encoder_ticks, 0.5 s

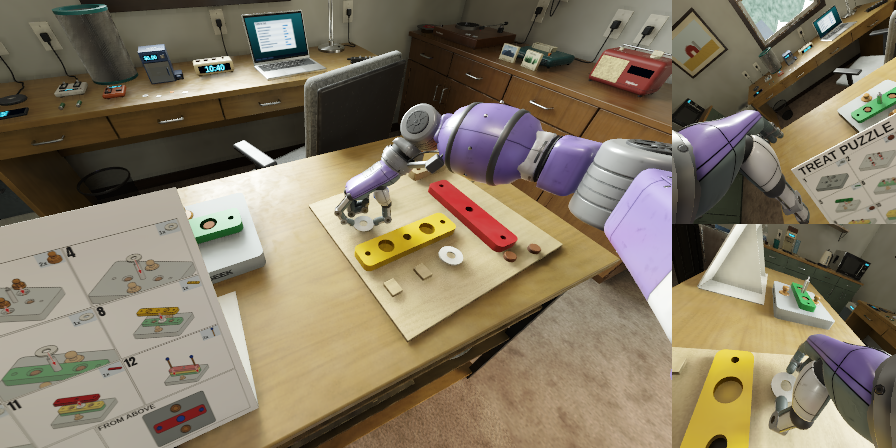R joints 94 59 -71 77 116 -69 -53, 516 -277 16, -21 10 -97, 43 90 0, 24, tips 16 20 106, 16 73 108, 6 45 64, -10 42 57. L joints 143 82 -70 105 89 -95 23, 453 398 348, 0 0 -100, -100 0 0, 96, tips 15 12 123, 21 -106 124, 4 -106 125, -13 -107 122. Torso joints 359. Base. Head -27 45. Camera 179 -37 440, 62 -32 -71, -46 -89 0
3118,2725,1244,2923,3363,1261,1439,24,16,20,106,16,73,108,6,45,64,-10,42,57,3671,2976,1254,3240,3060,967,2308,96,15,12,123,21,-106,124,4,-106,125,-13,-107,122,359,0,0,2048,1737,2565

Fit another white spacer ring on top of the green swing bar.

3166,2700,1254,2972,3330,1255,1561,8,16,23,105,17,69,106,6,45,64,-10,41,58,3670,2976,1253,3240,3060,967,2307,96,15,12,123,21,-106,124,4,-106,125,-13,-107,122,359,0,0,2048,1737,2565
